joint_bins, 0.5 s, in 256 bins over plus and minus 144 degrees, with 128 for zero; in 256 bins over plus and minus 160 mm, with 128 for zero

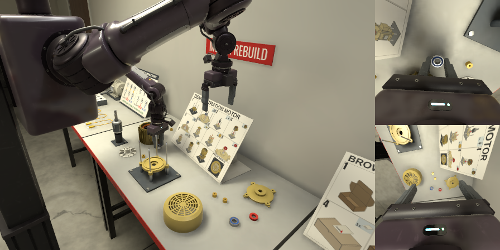R joints 129 42 -127 99 -77 26 61, 504 -250 355, 0 0 -100, 98 -18 0, 110. L joints 82 16 -125 75 -52 2 71, 499 108 34, 0 0 -100, -99 -17 0, 33. Torso joints 862. Base. Camera -110 -711 635, 64 64 -43, 71 -70 2

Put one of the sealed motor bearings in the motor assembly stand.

128 128 128 128 128 128 128 255 138 134 132 153 120 124 138 0 129 128 128 128
